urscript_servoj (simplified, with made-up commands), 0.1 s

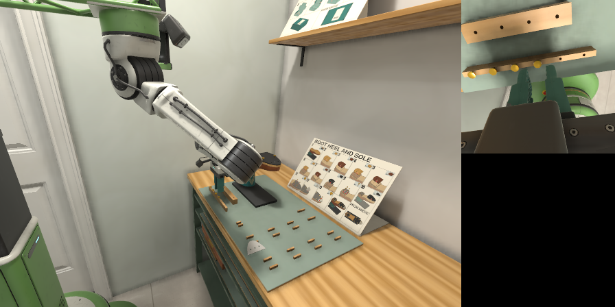R joints 53 60 -128 132 43 -87 91, 624 100 882, 0 0 -100, 0 -100 0, 21. Torso joints 556. Base. Camera 287 -680 1365, 42 84 -35, 90 -44 2
servoj([0.9194, 1.0498, -2.2301, 2.3109, 0.7554, -1.5158, 1.5949])
rq_move(198)
set_torso([0.556])
set_base([0.000, 0.000, 0.0000])

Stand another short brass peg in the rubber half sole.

servoj([0.9215, 1.0255, -2.2643, 2.2624, 0.7203, -1.4820, 1.5807])
set_base([0.000, 0.000, -0.0002])
